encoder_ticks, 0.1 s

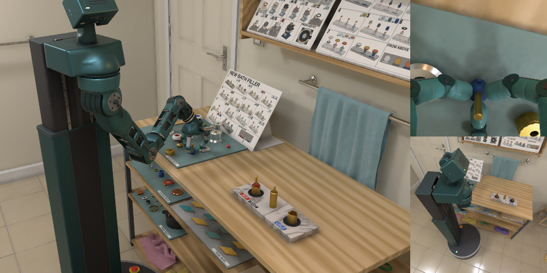R joints -104 30 94 -28 -94 -143, 14 483 22, 0 0 -100, -54 -84 0, 16, tips 0 -17 136, 14 8 135, -14 8 135. Torso joints 558. Base. Camera 1222 -731 899, -62 66 -42, 73 69 1
867,2390,3120,1731,978,422,16,0,-17,136,14,8,135,-14,8,135,558,0,0,2048

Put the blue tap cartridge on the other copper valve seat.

867,2393,3129,1730,967,417,2,0,-10,132,5,3,129,-5,3,129,558,0,0,2048
